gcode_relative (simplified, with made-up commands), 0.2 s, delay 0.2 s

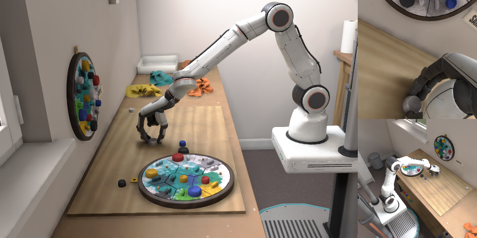R 705 38 36, 3 -1 -100, 95 -30 3, 32, tips 21 40 176, 34 93 178, 9 93 177, -14 57 86, -30 57 78. Base. Camera 521 1427 679, 5 -93 -37, -100 -4 -4

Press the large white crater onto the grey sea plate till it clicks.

G91 G1 X0.1 Y1.9 Z13.6 A0.0 B0.0 C0.0 S16.8
M100 (ring) -0.9 0.7 -1.5
M100 (little) -0.6 0.9 -2.0
